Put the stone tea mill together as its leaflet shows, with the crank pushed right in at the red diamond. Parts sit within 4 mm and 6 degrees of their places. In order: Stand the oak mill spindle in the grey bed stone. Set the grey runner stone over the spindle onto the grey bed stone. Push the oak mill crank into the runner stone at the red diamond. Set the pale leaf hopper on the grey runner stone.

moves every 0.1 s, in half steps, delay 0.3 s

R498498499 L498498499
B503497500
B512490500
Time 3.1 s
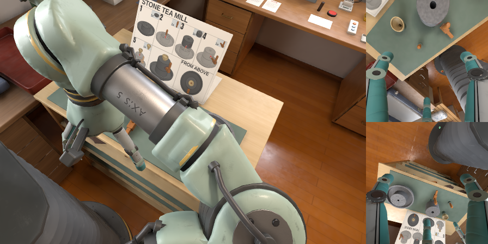C557 R470599296500600500422500563142t500418647i571541647m429541647e520561253 L429619367500600500578500437142t500582647i571459647m429459647e361572379

L503498497 B524480500
B534472500
B541467500
B543464500
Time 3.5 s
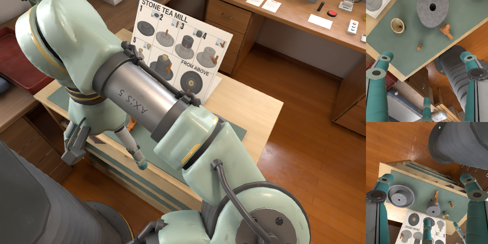C557 R471598297501600500422501563142t500418647i571541647m429541647e522561253 L430619368501600500578500437142t500582647i571459647m429459647e363572379

B542465500
R488494493 B536470501
B527478500
B515487500
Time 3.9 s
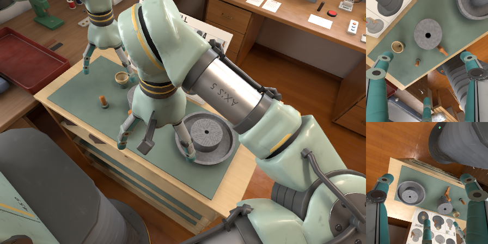C557 R494599301500600500422500563142t500418647i571541647m429541647e543561257 L453620372499600500578500437142t500582647i571459647m429459647e385572383

hold
hold
hold
hold
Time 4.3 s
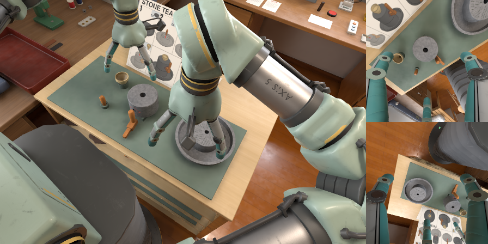C557 R509599304500600500422500563142t500418647i571541647m429541647e558561261 L468619375499600500578500437142t500582647i571459647m429459647e398572387

hold
hold
hold
hold
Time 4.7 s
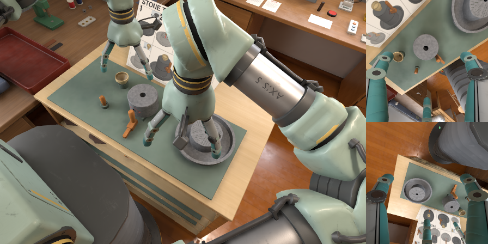C557 R507598304500600500422500563142t500418647i571541647m429541647e558561260 L466619375500600500578500437142t500582647i571459647m429459647e399572386

hold
hold
hold
R509498492 L493506499500488500500t500497500i497502500m503502500
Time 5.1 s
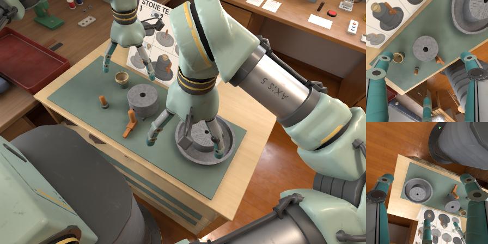C557 R508599304500600500422500563142t500418647i571541647m429541647e558561260 L467619375500600500578500437142t500582647i571459647m429459647e399572386

R519498482 L482514501500476500500t500488500i490506500m510506500
R534498468 L466526501500456500500t500488500i490506500m510506500
R544498458 L453534501500442500500t500490500i490505500m510505500
R555498447 L445542502500432500500t500493500i490505500m509505500
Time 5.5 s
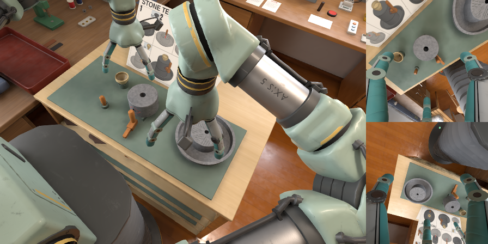C557 R509599303500600500422500563142t500418647i571541647m429541647e558561260 L467620375500600500580500440142t500580647i569460647m431460647e399572386

R566498440 L443546503500428500500t500494500i490506500m510506500
R573498435 L442546505500426500500t500495500i491506500m510506500
R575498435 L443546503500424500500t500494500i491506500m509506500
R575498435 L442546505502424501500t500493500i490506500m510506500
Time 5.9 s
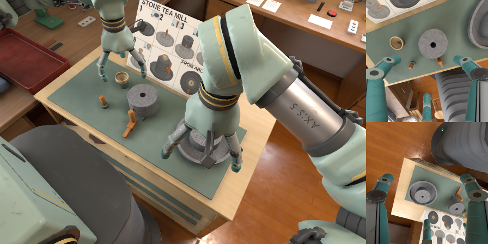C557 R518599296500600500422500563142t500418647i571541647m429541647e562561248 L458627376500600500597500474115t500567647i556467647m444467647e391579387

R573498435 L442548505502424501500t500492500i490506500m510506500e448554489
R570498438 L442548505500426500500t500492500i490506500m510506500e447550486
R564496443 L443550503500426500500t500492500i496502500m504502500e444548483
R556496450 L445552505500430500500t500492500i496502500m504502500e448542481
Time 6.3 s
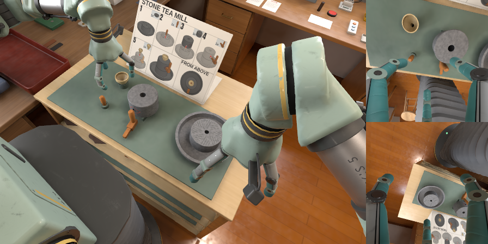C557 R533599284499600500422500563142t500418647i571541647m429541647e565562228 L447636377500600500597500523092t500559647i545474647m455474647e380588386

R551496456 L449558505500434500500t500492500
R542498464 L456564503500444500500t500498499i495503499m505503499
R534498471 L465566502500454500500t500487498i481511495m519511495
R523498478 L479558501500472500500t500498500i498501500m502501500
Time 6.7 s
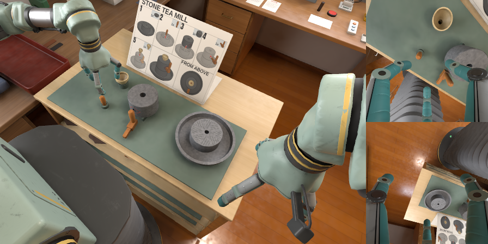C557 R545599274499600500422499563142t500418647i571541647m429541647e563563212 L437646377500600500576500565075t500549647i538478647m462478647e369596383

R517498483 L487544500500486500500t500487498i489506497m511506497
R509498489 L496524499t500502501i510494502m490494502
hold
R498498499 Lt500505501i509495502
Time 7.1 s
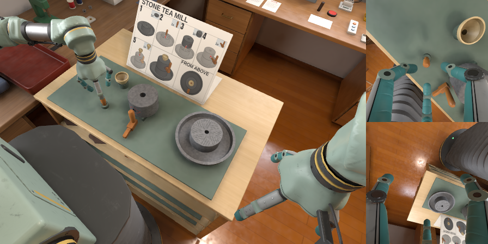C557 R551599269500600500422500563142t500418647i571541647m429541647e562564204 L432657378500600500558500582052t500540646i527485645m473485645e362604379

hold
hold
hold
hold
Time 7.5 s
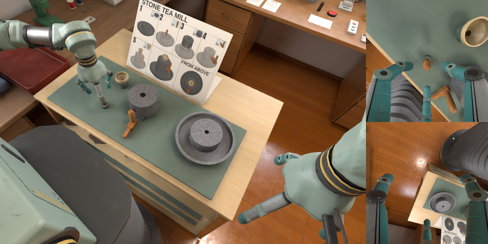C557 R552599268500600500422500563142t500418647i571541647m429541647e562564203 L431660378500600500556500583067t500542647i535480647m464479647e361606378

R497496497 L497496497
hold
hold
R497496497 L498496499
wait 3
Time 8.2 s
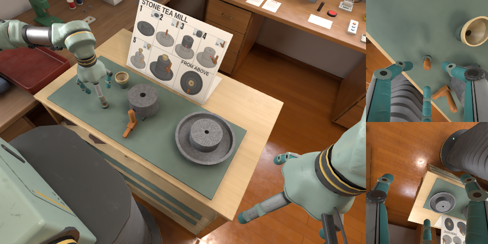C557 R552598268500600500422500563142t500418647i571541647m429541647e562564203 L431660378500600500556500583068t500542647i536479647m464479647e361605378

L497520500t500492500i493504500m507504500
L497542500t500488500i489506500m510506500
L497552500t500488500m510506500
L499544502t500488500i489506500m510506500
L497526500t500488500i489506500m510506500
Lt500488500i489506500m510506500
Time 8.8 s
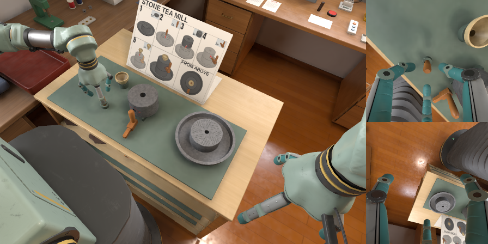C557 R552598268500600500422500563142t500418647i571541647m429541647e562564203 L431665378500600500556500583052t500533647i529483647m470483647e361607378

Lt500488500i489507500m511506500
Lt500495500i495503500m510506500
Lt500495500i495503500m505503500
Lt500497499i495503498m504502498
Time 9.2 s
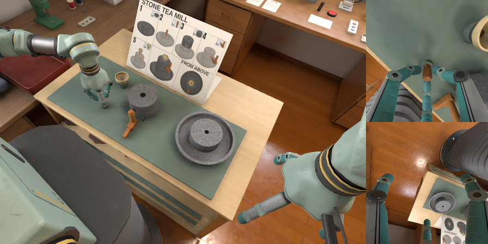C557 R552598268500600500422500563142t500418647i571541647m429541647e562564203 L431670378500600500556500583025t500519647i517490647m481489647e361610377

Lt500491496i488507494m510505494
Lt500488493i484509490m514508491
hold
Lm514508492
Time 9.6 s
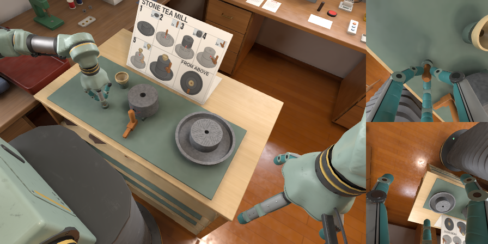C557 R552598268500600500422500563142t500418647i571541647m429541647e562564203 L431669378500600500556500583016t500515647i514492648m485491648e361610377

Lt500489495
L498494499
L498476499
L500452500
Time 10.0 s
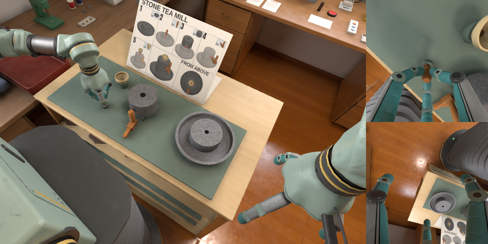C557 R552598268500600500422500563142t500418647i571541647m429541647e562564203 L431669378500600500556500583014t500514646i513493647m486492647e361610377

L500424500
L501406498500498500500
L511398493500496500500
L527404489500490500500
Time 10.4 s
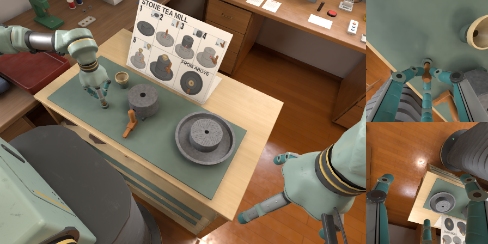C557 R552598268500600500422500563142t500418647i571541647m429541647e562564203 L431664378500600500556500583014t500514646i513493647m486492647e361608377

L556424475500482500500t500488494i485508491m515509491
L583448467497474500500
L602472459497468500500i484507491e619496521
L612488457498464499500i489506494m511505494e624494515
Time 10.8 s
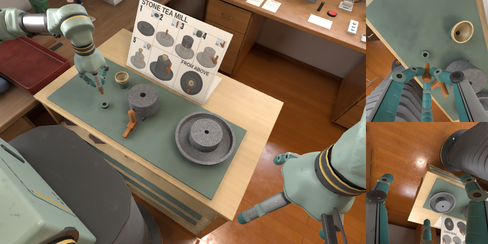C557 R552598268500600500422500563142t500418647i571541647m429541647e562564203 L434646377500600500552500585014t500514646i513493647m486492647e364600381

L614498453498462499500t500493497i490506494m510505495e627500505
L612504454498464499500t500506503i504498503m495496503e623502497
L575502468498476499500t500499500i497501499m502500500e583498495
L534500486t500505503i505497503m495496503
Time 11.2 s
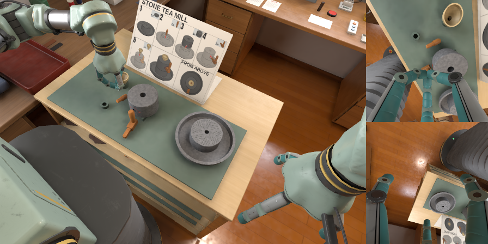C557 R552599268500600500422500563142t500418647i571541647m429541647e562564203 L454642370500600499534501594000t500507643i506497643m493497642e384598385

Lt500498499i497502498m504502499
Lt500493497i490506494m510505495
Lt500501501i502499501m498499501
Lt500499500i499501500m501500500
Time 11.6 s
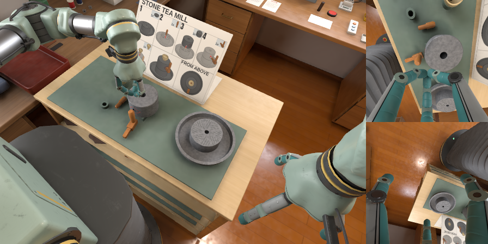C557 R552599268500600500422500563142t500418647i571541647m429541647e562564203 L467642365500600499520501598003t500510645i507496645m491495644e400598385

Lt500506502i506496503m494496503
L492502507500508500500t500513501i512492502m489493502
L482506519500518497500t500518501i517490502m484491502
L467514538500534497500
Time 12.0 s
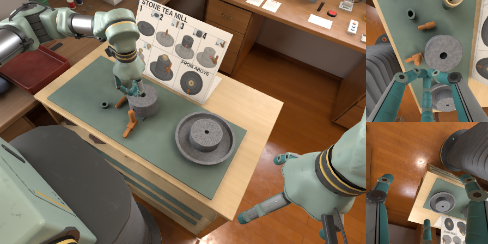C557 R552598268500600500422500563142t500418647i571541647m429541647e562564203 L467642365501600498521501598002t500510645i507496645m492496645e400598385

L456522555499548494500t500507500i508496500
L447528565499558494500m497498500
L445532569499562494500
L447540565499558494500
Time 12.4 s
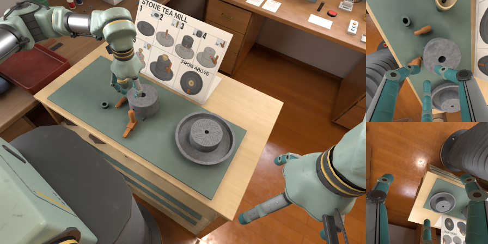C557 R552598268500600500422500563142t500418647i571541647m429541647e562564203 L463644370502600498535501594036t500527646i522487647m478487647e396598385

L452552559501554493500
L465562544501540496500
L477566525503526497500
L491558511501512498500
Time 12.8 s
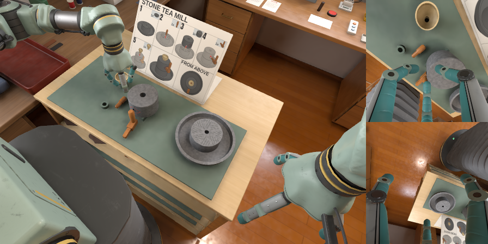C557 R552598268500600500422500563142t500418647i571541647m429541647e562564203 L454651382504600496567500574039t500528646i524487646m476486647e382597385

L495546503
L498526499
L498510499
hold
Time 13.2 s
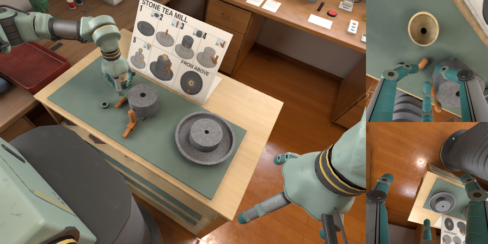C557 R552598268500600500422500563142t500418647i571541647m429541647e562564203 L450663387506600496578498562039t500528646i524487646m476486647e376601383

L498498499
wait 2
L498510499500498500500
L500530500500494500500
L500544500500490500500
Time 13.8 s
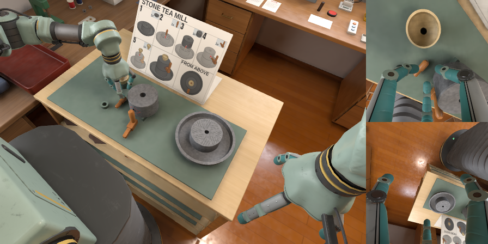C557 R552598268500600500422500563142t500418647i571541647m429541647e562564203 L450666387506600496578498562039t500528646i524487646m476486647e376603383

L502548501
L502544501501494498500
L500538500
L500522500
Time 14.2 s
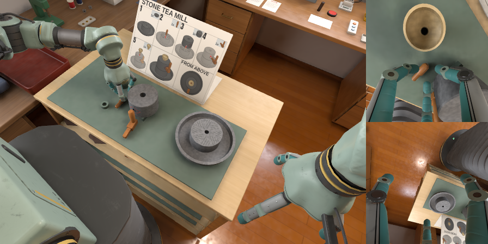C557 R552598268500600500422500563142t500418647i571541647m429541647e562564203 L450672387506600496575498566039t500528646i524487646m476486647e377606382

L498510499
L498500499
hold
hold
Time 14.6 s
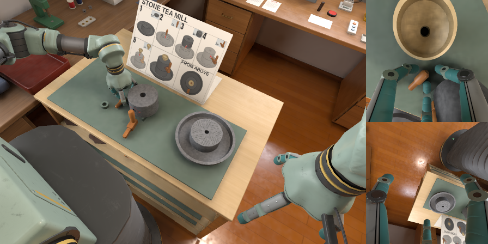C557 R552598268500600500422500563142t500418647i571541647m429541647e562564203 L451678388506600496574498567039t500528646i524487646m476486647e377610381

Lt500494500i495502500m505503500
Lt500496500i497501500m503502500
Lt500496499i494503498m506503498
Lt500494497i491505496m509505496
Lt500494498
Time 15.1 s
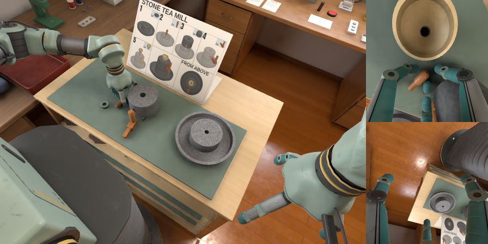C557 R552598268500600500422500563142t500418647i571541647m429541647e562564203 L451679388506600497574498567035t500525646i523487646m478487647e377610381

Lt500498501i499500501m501501501
Lt500500502i505497502m496497502
Lt500499502i505496502m496497502
Lt500501500i500499500m501500500
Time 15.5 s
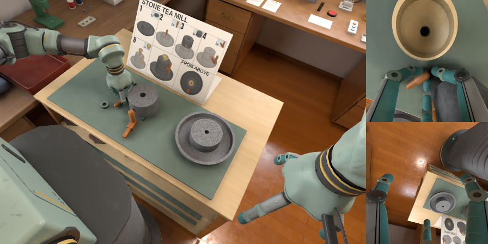C557 R552598268500600500422500563142t500418647i571541647m429541647e562564203 L451679388506600497574498567021t500518644i516492644m484491644e377610381

Lt500497498i493503498m507504498
Lt500500501i501499501m500500501
Lt500498501i498501501m503501501
Lt500501500i499500500m501500499
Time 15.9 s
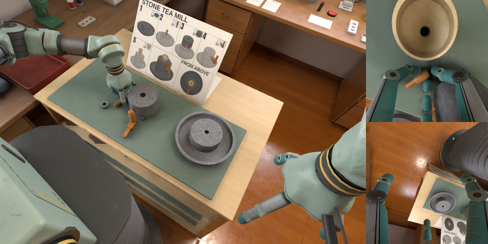C557 R552598268500600500422500563142t500418647i571541647m429541647e562564203 L451679388506600497574498567026t500519646i520489646m482489646e377610381

Lt500495497i492504497m508504496
Lt500494497i491505496m509505496
hold
hold
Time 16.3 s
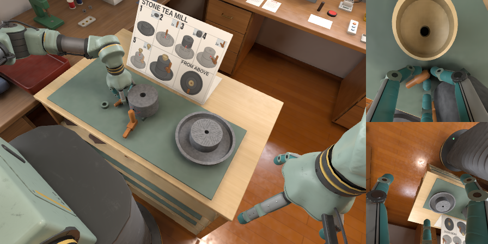C557 R552598268500600500422500563142t500418647i571541647m429541647e562564203 L451679388506600497574498567022t500518646i518490646m484491646e377610381

hold
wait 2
L496482499
L494464498
L493448499
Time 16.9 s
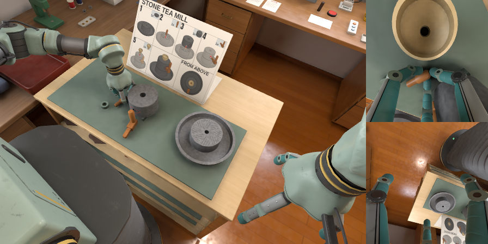C557 R552598268500600500422500563142t500418647i571541647m429541647e562564203 L451679388506600497574498567017t500515645i517491646m485493646e377610381

L491446498
L491450498i492502497
L493462497
L496476499
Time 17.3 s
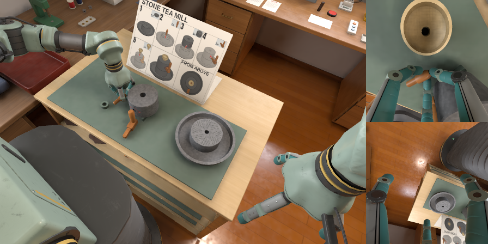C557 R552598268500600500422500563142t500418647i571541647m429541647e562564203 L450674388507600497574497567017t500515645i517492646m485493646e376607382

hold
hold
Lm508502496
hold
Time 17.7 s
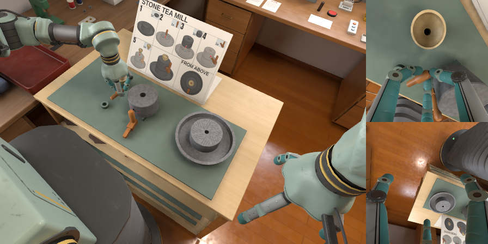C557 R552598268500600500422500563142t500418647i571541647m429541647e562564203 L449666387507600497574497567017t500515645i517491646m485493646e375603383

L497494497
L493476497
L487454494501502498500
L480438487503506487500
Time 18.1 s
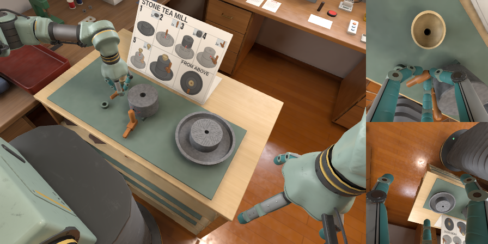C557 R552598268500600500422500563142t500418647i571541647m429541647e562564203 L449666388506600496574498567017t500514645i517491646m485493645e375603383

L474438474505512471500
L473458470510516459500
L475480467512520453500
L478494467515522450500
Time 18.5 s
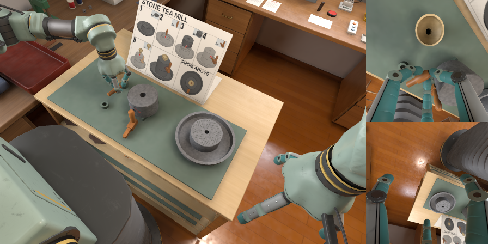C557 R552598268500600500422500563142t500418647i571541647m429541647e562564203 L447660387509600497575495566017t500514645i517491646m486493645e372600383

L481498467516520449500
L481500467519520448500
L482500468520518449500
L482500468521518448500
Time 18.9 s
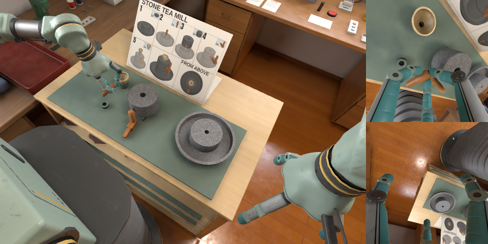C557 R552598268500600500422500563142t500418647i571541647m429541647e562564203 L444654381536593502577469555017t500514645i517491646m486492645e352600376

L482500468523516449500
L485500470519514457500
L489498476516510467500m508502497
L492498481514508473500i492502497
